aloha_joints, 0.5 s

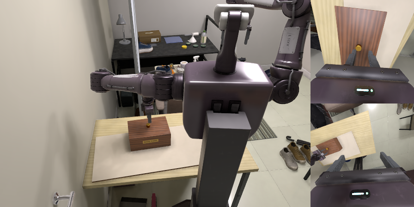R joints 159 8 -139 83 -78 70 141, 475 -121 1457, 0 0 -100, 0 -100 0, 110. L joints 73 79 -98 118 -69 -15 52, 345 341 1008, 0 0 -100, -97 -26 0, 37. Torso joints 920. Base. Camera -655 174 1878, 80 10 -60, 10 -99 -3
[1.266, 1.384, -1.710, 2.062, -1.203, -0.259, 0.899, 0.34, 2.779, 0.141, -2.425, 1.455, -1.354, 1.222, 2.458, 1.00, 0.920, 0.000, 0.000, 0.000]

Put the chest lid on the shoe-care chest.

[1.356, 1.436, -1.608, 2.174, -1.381, -0.176, 0.988, 1.00, 2.777, 0.139, -2.425, 1.453, -1.354, 1.223, 2.458, 1.00, 0.920, 0.000, 0.000, 0.000]
